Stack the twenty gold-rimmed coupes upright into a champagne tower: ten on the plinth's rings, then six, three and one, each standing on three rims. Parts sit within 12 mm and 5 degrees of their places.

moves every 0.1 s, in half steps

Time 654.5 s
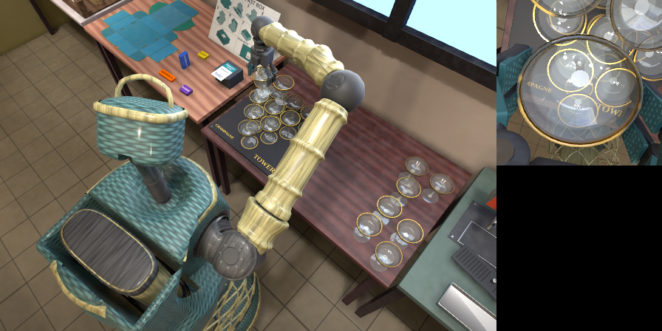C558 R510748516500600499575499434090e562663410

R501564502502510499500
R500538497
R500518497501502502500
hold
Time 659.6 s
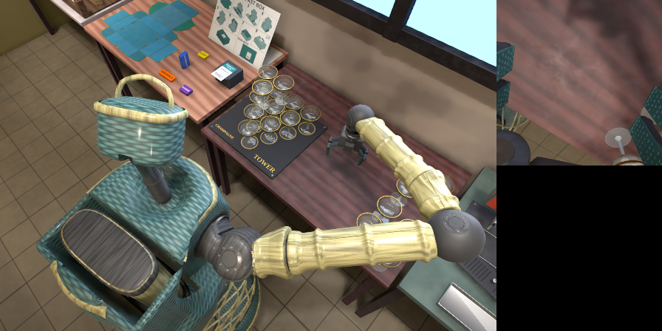C558 R592771427500600501593500462111e614680315

R572524419500490500500
R574522419500490500500
R573522418499490498500
R572522419499490498500
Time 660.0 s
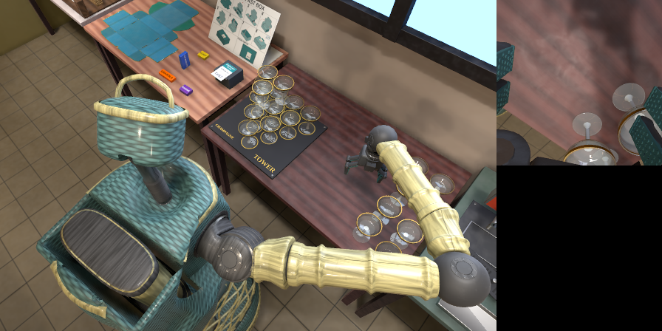C558 R608776409500600501595501469111e614691294

R572522419499490498500
R573524418499490498500
R571526422499490498500
R564526429499490498500
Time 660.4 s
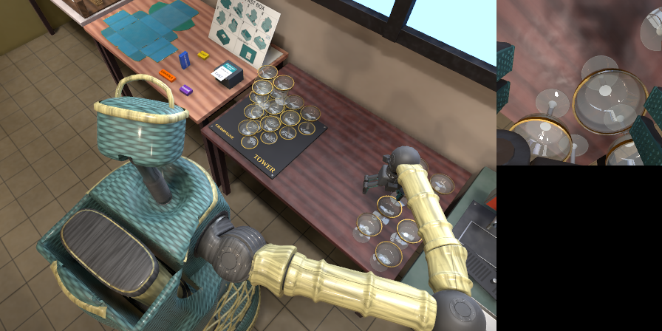C558 R623781392500600501597501477111e612702275

R556524438499492498500
R541520454
R525516474499498498500
R510508490
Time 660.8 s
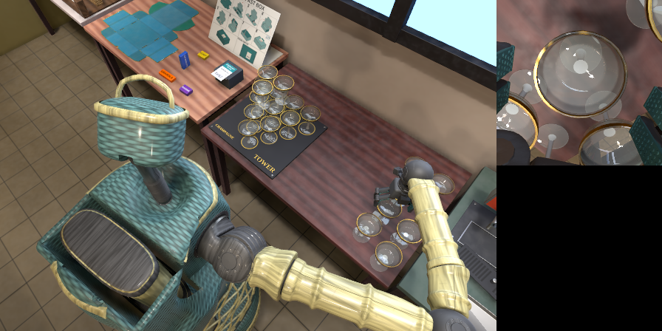C558 R631786383500600500598500480111e609709266

R502502499
hold
hold
hold
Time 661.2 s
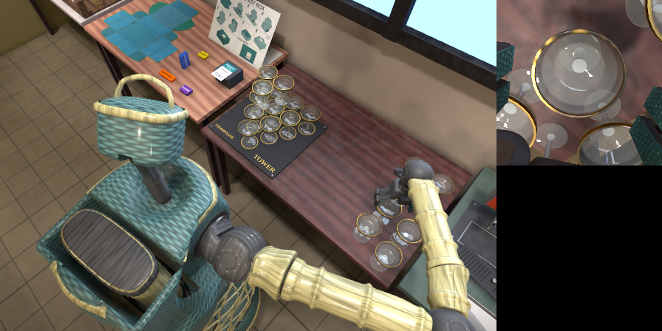C558 R631786383500600500598500480111e609709266

hold
hold
R497498502
hold
hold
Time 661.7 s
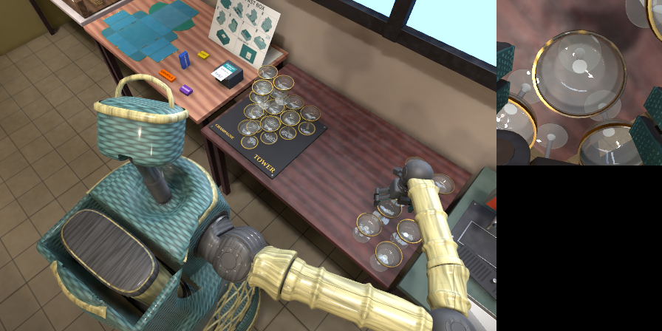C558 R631786383500600500598500480111e609708267

hold
R497512500
R499526498
R500540500
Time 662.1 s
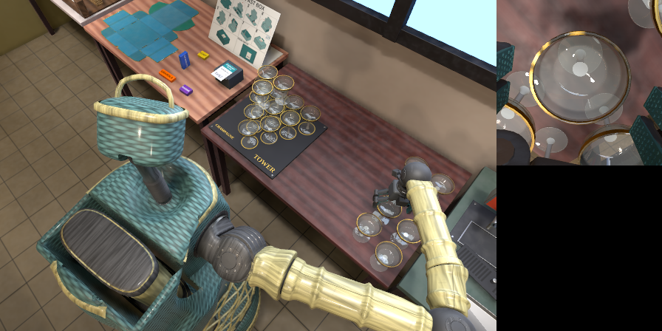C558 R631789383500600500598500480111e609709267

R500544500
R497534500
R497518500500500500500
R498508501
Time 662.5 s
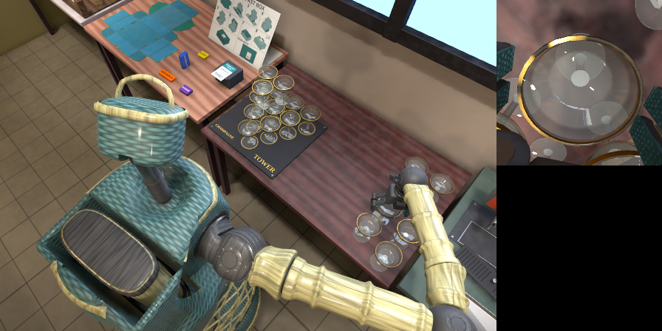C558 R631796383500600500598500480112e610709268

hold
hold
R499498498500500500460
R499498498500500500460
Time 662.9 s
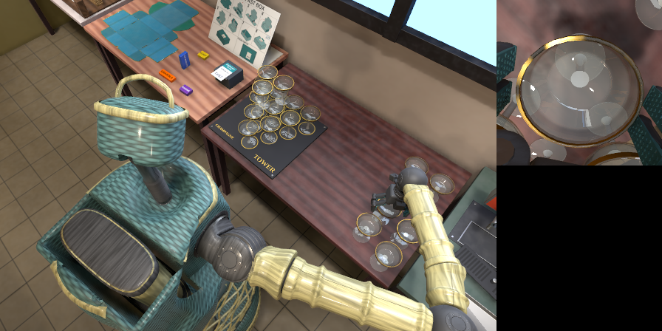C558 R631796383500600500598500480102e610709268

R498498501500500500460
R498500501500500500460
R498498501500500500490
R500486500500500500490
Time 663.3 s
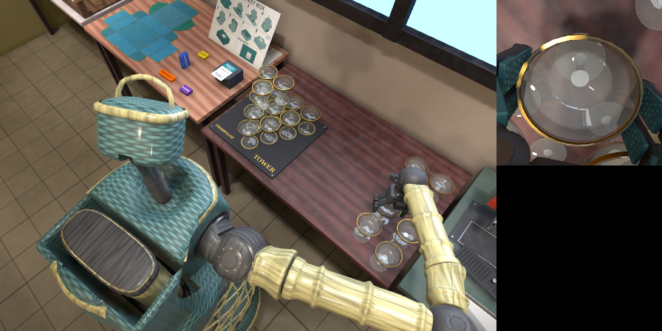C558 R631796383500600500598500480091e610709268

R498470501500500500490
R490450510
R478438524
R459436546500496500500e510472533
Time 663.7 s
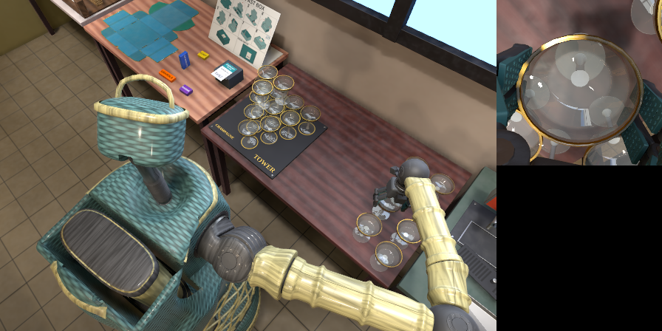C558 R628786386500600500598500480091e610707269

R442442563500492500500
R434450575500490500500
R430456580500490500500
R430466580500490500500
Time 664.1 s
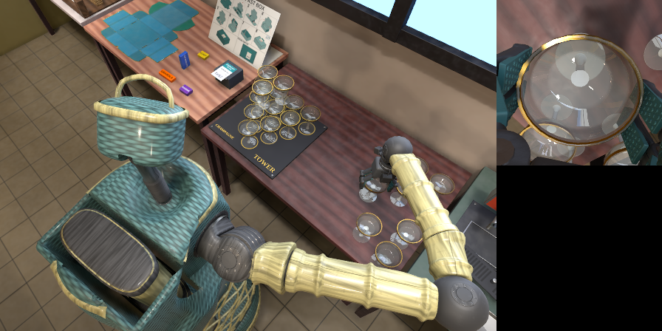C558 R614776402500600500599500487091e613697282

R427470582500490500500
R425472584501490502500
R425472584501490502500e504456592
R425474584500490500500e502462593
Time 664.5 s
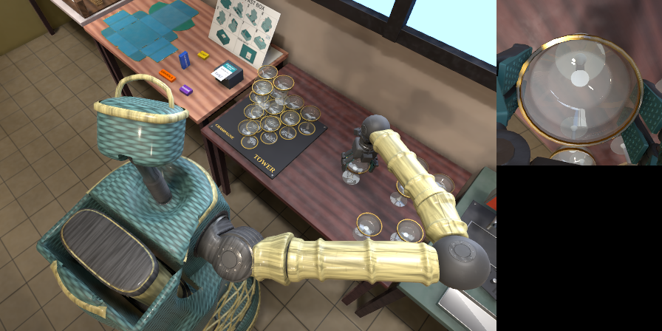C558 R598770420500600500600500495091e614685301

R427476582500490500500
R428476584501490502500
R425476584501490502500
R427476582502490499500
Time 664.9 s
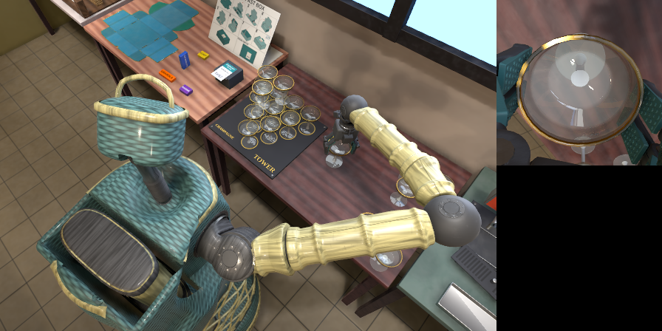C558 R583765437500600499600500502091e613677323

R427474582502490499500
R428474584501490502500
R427476582501492502500
R427476582500490500500e472482593
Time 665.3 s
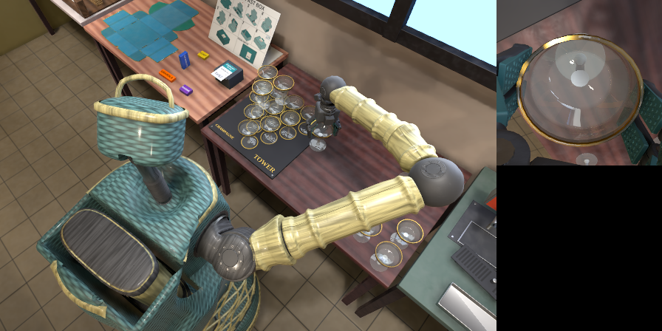C558 R567761455500600499600500509091e607670344

R427476582502490499500
R427478582503490500500
R427476582501490502500
R428478584500490500500
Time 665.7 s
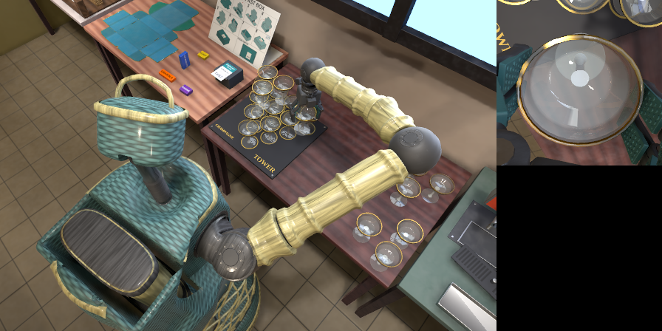C558 R551756473500600499599500517090e599667364

R425480584502490499500
R425486584503490500500
R428490581501492502500
R435500574500492500500
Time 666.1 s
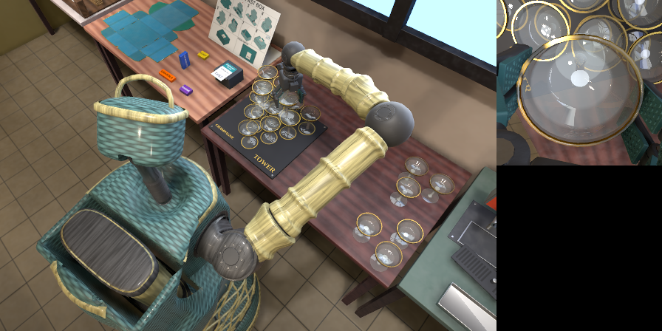C558 R537753488500600499597500523090e588665384

R445510564502492499500
R463518540
R481522522503498500500
R495516506
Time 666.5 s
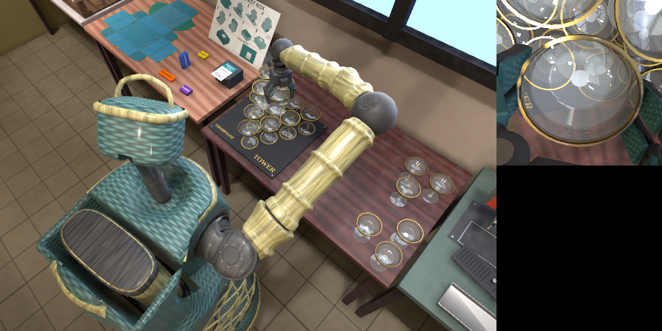C558 R528757498500600500596500527090e582668394

hold
hold
hold
hold
hold
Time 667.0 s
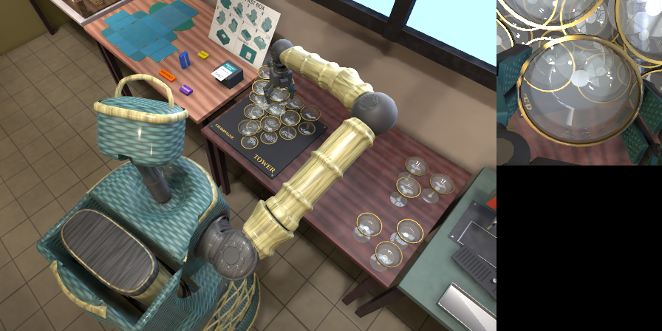C558 R528758498500600500596500527090e582668395

R502500499
hold
hold
hold
R499504498
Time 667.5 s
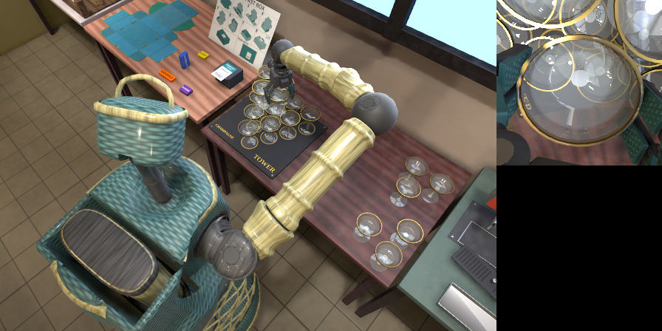C558 R529758498500600500596500527090e582668394

R500512497
R500522497
R500526500
R498522501
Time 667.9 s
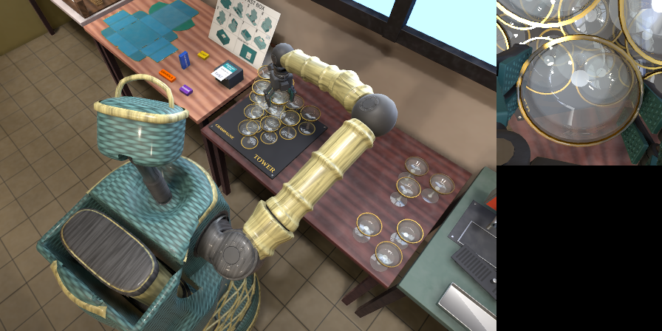C558 R529762498500600500596500527090e582670395

R497516500
R499510498
R500506500500500500521
R500502500
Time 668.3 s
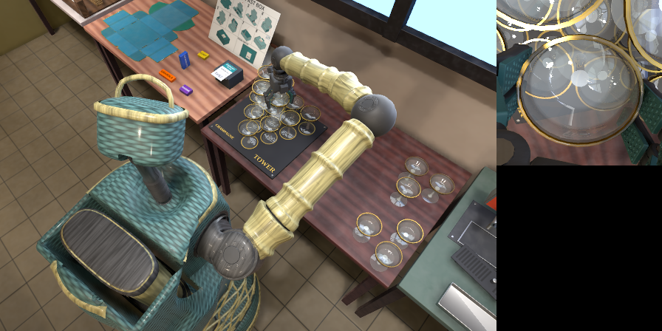C558 R529765498500600500596500527091e582671396

hold
hold
hold
hold
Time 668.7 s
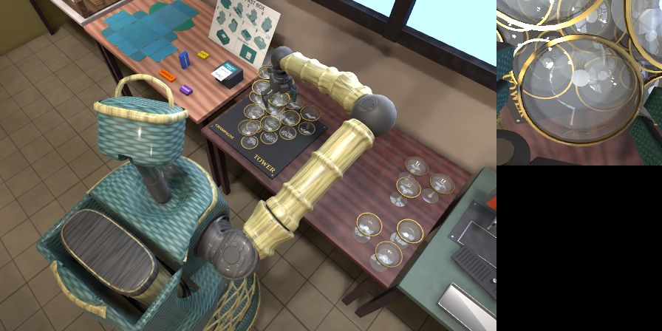C558 R529765498500600500596500527112e582671396

R500486500
R500470497
R506452491
R512446479498498501500
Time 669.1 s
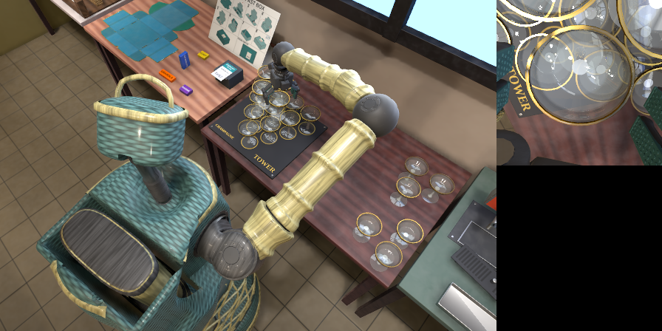C558 R530758496500600500596500527112e583669394

R526454455498494501500
R541470432500490500500
R552486413500484500500
R556500405500482500500
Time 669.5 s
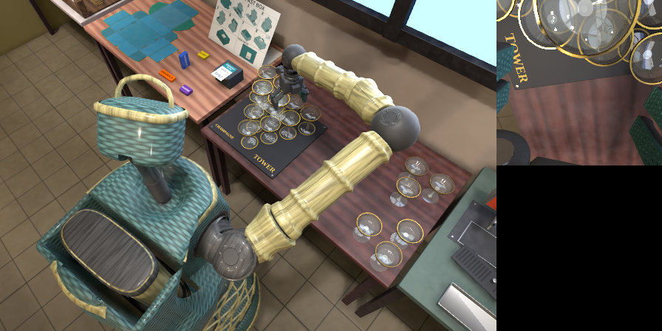C558 R539752481500600500593500536112e591665380

R557512402500482500500
R555516404497482500500
R556520405497480500500e549524406
R556526405497480500500e548530404
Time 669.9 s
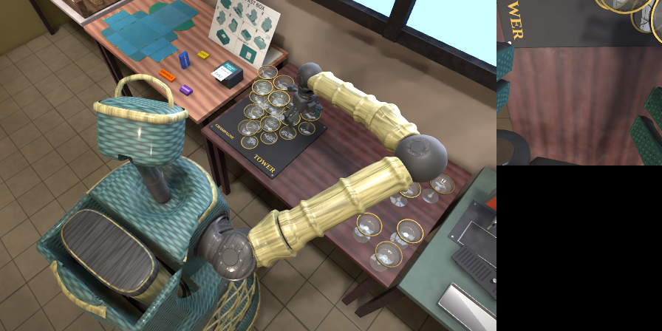C558 R549755464500600500588500547112e602668359

R558528404500482500500
R556526405500482500500
R555526406497480500500
R555526406497480500500
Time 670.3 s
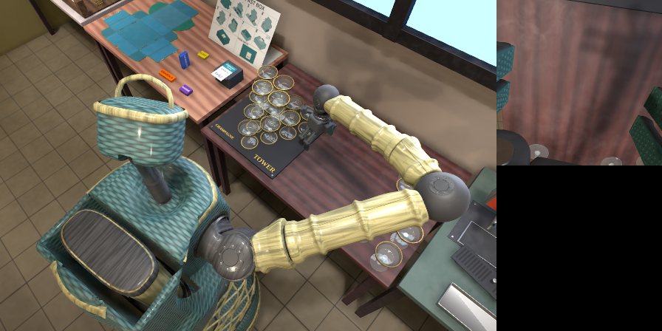C558 R563762441500600500580500561112e611675337

R555526406500482500500
R556526405500482500500
R556526405499482498500e513550390
R555526406497482500500
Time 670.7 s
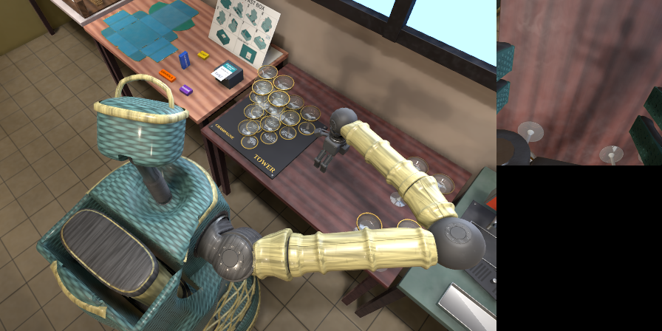C558 R574767423500600501572500570112e615684312

R555524406497482500500
R555524406499482498500
R555526406499482498500
R556526405499482498500
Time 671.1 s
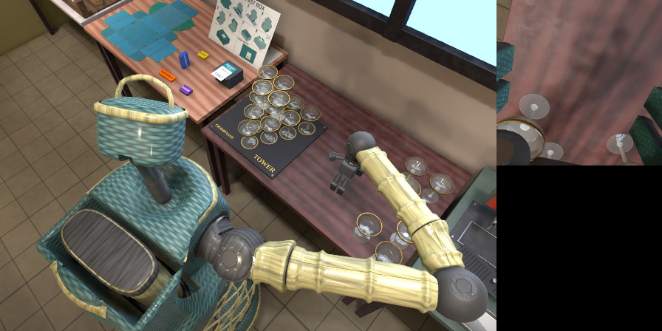C558 R586772403500600500562500579112e614696287

R558526407500482500500
R556526408498480501500
R554528409497480500500
R554530409499482498500
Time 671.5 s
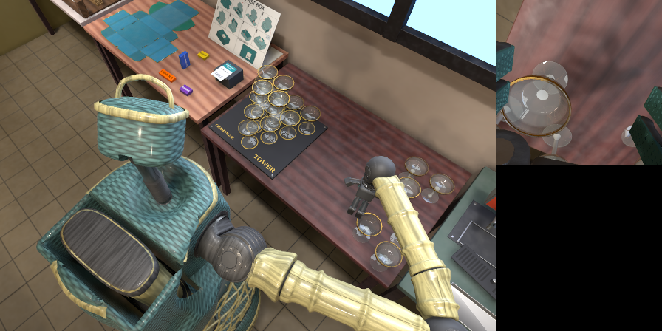C558 R599778383499600500549500587112e608712263

R549528416499484498500
R545526426499486498500
R532524449499490498500
R519520468
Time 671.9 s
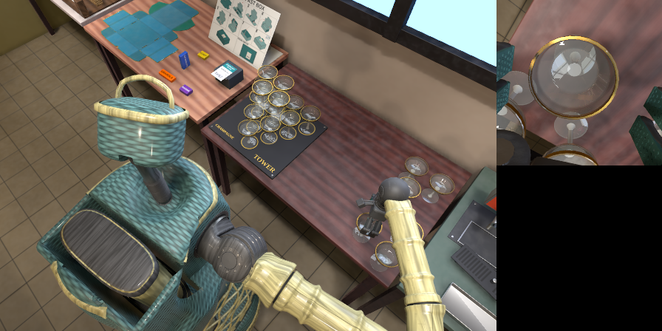C558 R608784367499600501540500592112e599727247

R509510486
hold
R500498503499500498500
hold
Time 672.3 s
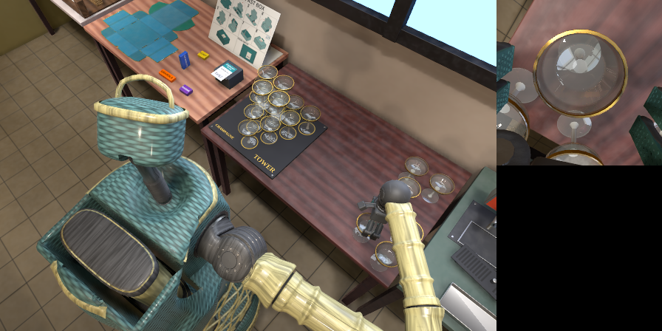C558 R609786366500600500540500592112e598728245

hold
hold
hold
R498498501
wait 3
R498512501
R498528501
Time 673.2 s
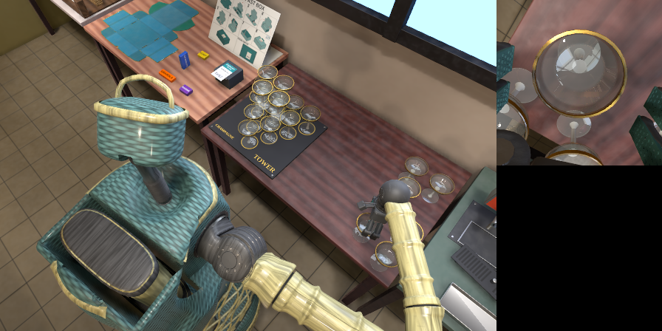C558 R609787366500600500540500592112e598728246

R500540500
R500542500
R499534498
R498520501
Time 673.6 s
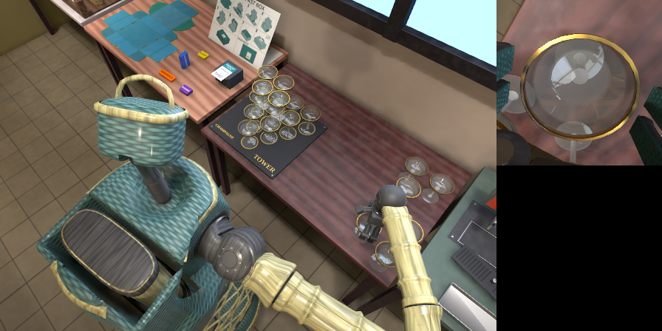C558 R609795366500600500540500592112e599728246

R498510501
hold
hold
R498498501500500500460
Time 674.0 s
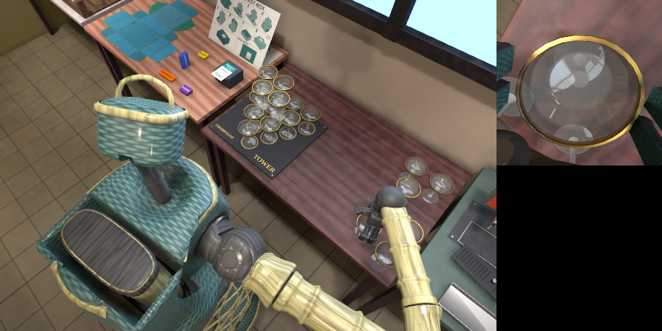C558 R609796366500600500540500592112e599728246

R498498501500500500460
R498498501500500500460
R499498498500500500460
R500498500500500500490
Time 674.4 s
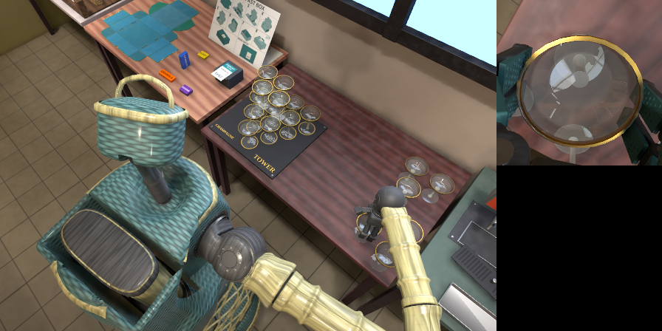C558 R609796366500600500540500592090e599728246

R498486501500500500490
R497470502500500500490
R492450509
R483436520499498498500
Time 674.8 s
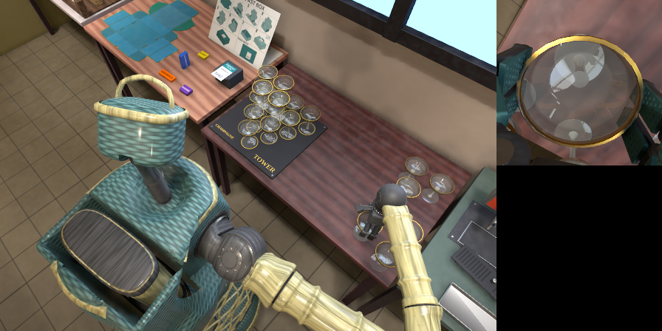C558 R608791366500600501540500592090e599727246

R467430542499492498500
R453432560498486501500
R441438572498482501500
R438446574500480500500
